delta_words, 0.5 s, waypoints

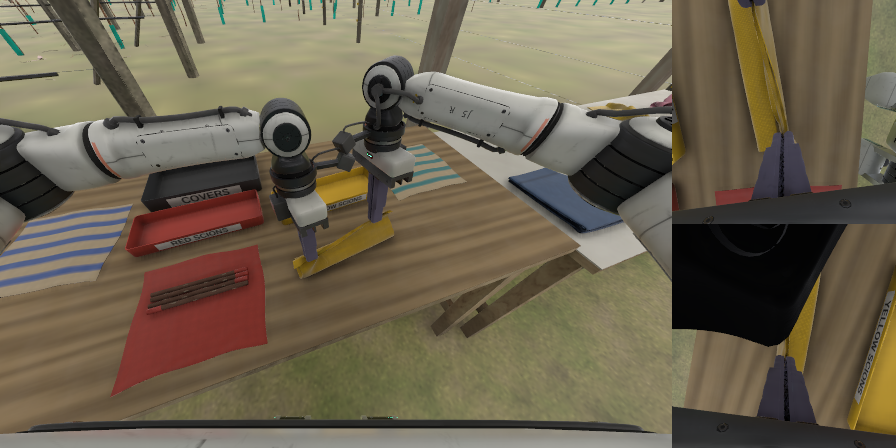R 88 369 350, 4 100 -9, -45 10 89, 2. L -55 396 266, 5 99 -9, 45 -10 -89, 2. Base. Head 0 49. Camera 471, 0 75 66, 100 0 0

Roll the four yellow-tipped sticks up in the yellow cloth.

R left 9 down 7 away 17 tipnear 2 tipright 1 close 2 L left 7 down 3 away 12 tipnear 2 tipright 1 close 2 B500500500 E500500
